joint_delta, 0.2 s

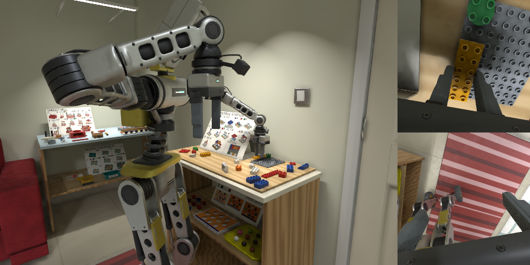R joints 107 75 -83 116 -75 109 -136, 350 -330 351, 0 0 -100, 0 -100 0, 110. L joints 81 82 -114 82 94 -58 57, 351 537 51, 0 0 -100, 85 -53 0, 31. Torso joints 477. Base. Camera 538 -840 442, -38 91 -18, 92 38 -2

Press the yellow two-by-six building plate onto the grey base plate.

R500501500500500500500500 L489489498483508512493470
